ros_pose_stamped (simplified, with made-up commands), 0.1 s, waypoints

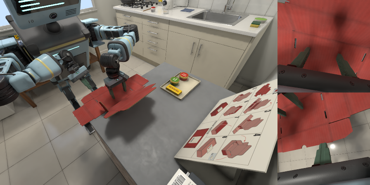R 398 -12 34, 50 17 -85, 1 -98 -19, 0. L 565 92 21, 9 0 -100, -1 -100 0, 75. Base. Camera 1047 -163 532, -55 46 -70, 68 73 -5
right_pose: {position: {x: 0.3980, y: -0.0119, z: 0.0340}, orientation: {x: -0.961, y: 0.020, z: -0.259, w: 0.091}}
right_gripper: {position: 0.0000}
left_pose: {position: {x: 0.5648, y: 0.0919, z: 0.0212}, orientation: {x: 0.999, y: -0.003, z: 0.046, w: 0.000}}
left_gripper: {position: 0.0750}
base: {forward: 0.0000, left: 0.0000, turn_left: 0.000}

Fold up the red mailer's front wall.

right_pose: {position: {x: 0.3844, y: -0.0072, z: 0.0106}, orientation: {x: -0.952, y: 0.023, z: -0.294, w: 0.083}}
left_pose: {position: {x: 0.5661, y: 0.0905, z: 0.0193}, orientation: {x: 1.000, y: -0.003, z: -0.020, w: -0.002}}
base: {forward: -0.0001, left: 0.0001, turn_left: 0.000}
